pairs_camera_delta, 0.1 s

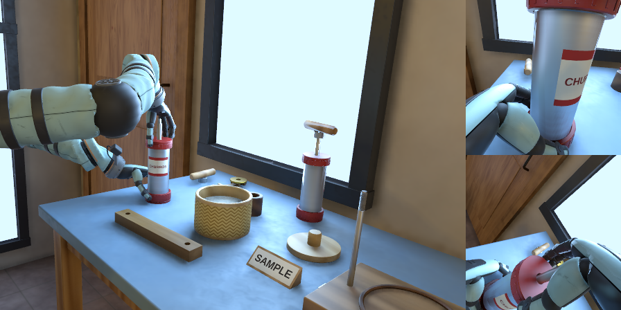R -193 -40 1027, -7 97 24, 41 -19 89, 61, tips 13 3 105, 18 76 105, 3 76 105. L -205 102 1063, 64 75 -16, -44 19 -88, 61, tips 13 -3 104, 18 -77 105, 3 -77 105. Base. Camera 387, 7 -97 -24

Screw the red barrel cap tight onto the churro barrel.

R: position x=+0 y=+0 z=+1 rotation rx=-1.7 ry=+24.3 rz=+6.1 grip=-14 thumb thumb_x=+1 thumb_y=+24 thumb_z=-2 index index_x=-1 index_y=-16 index_z=-1 middle middle_x=+0 middle_y=-8 middle_z=-1 | L: position x=+0 y=+0 z=+1 rotation rx=+0.0 ry=-0.1 rz=+0.0 grip=-15 thumb thumb_x=+2 thumb_y=-27 thumb_z=-3 index index_x=-1 index_y=+17 index_z=+0 middle middle_x=+0 middle_y=+9 middle_z=-1 | base forward=+0 left=+0 turn_left=+0.0
